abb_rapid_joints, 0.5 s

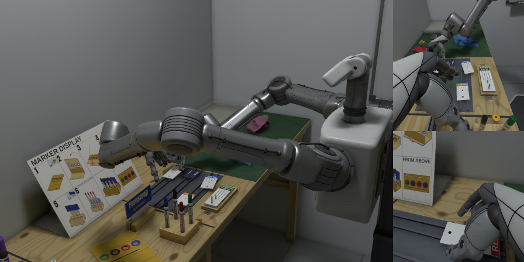R joints 81 49 -99 90 47 -21 106, 777 -64 53, -1 57 -82, 100 -1 -2, 40, tips 12 12 134, 16 89 135, 7 47 80, -11 43 71. L joints 107 61 -132 74 0 71 111, 622 221 209, -47 -17 -87, -35 94 0, 104, tips 9 10 133, 25 -112 135, 7 -113 135, -11 -113 131. Torso joints 631. Base. Camera -185 1319 916, 48 -79 -39, -86 -51 -3
T_ROB_R: MoveAbsJ [81.4,48.6,-98.9,90.4,46.9,-20.9,106.4], vmax, fine, tool0;
T_ROB_R: g_MoveTo 39.9;
T_ROB_R: Set_thumb [12.3,12.2,133.9];
T_ROB_R: Set_index [16.3,89.3,135.5];
T_ROB_R: Set_middle [6.8,47.4,80.1];
T_ROB_R: Set_ring [-10.7,43.1,71.3];
T_ROB_L: MoveAbsJ [107.5,61.3,-132.1,74.2,0.0,70.6,111.1], vmax, fine, tool0;
T_ROB_L: g_MoveTo 103.7;
T_ROB_L: Set_thumb [8.8,10.0,133.1];
T_ROB_L: Set_index [24.9,-112.4,134.9];
T_ROB_L: Set_middle [6.5,-112.6,135.3];
T_ROB_L: Set_ring [-11.4,-113.2,131.3];
Set_torso [631.3];
Set_base [0.0,0.0,0.0];

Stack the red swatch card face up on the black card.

T_ROB_R: MoveAbsJ [81.0,47.9,-99.0,88.8,47.2,-20.5,105.8], vmax, fine, tool0;
T_ROB_R: g_MoveTo 39.8;
T_ROB_R: Set_thumb [12.1,11.6,133.9];
T_ROB_R: Set_index [16.4,90.0,135.4];
T_ROB_R: Set_middle [6.8,47.4,80.2];
T_ROB_R: Set_ring [-10.7,43.1,71.4];
T_ROB_L: Set_thumb [8.8,9.9,133.1];
T_ROB_L: Set_index [24.9,-112.5,134.8];
T_ROB_L: Set_middle [6.5,-112.5,135.3];
Set_base [0.1,0.0,0.0];
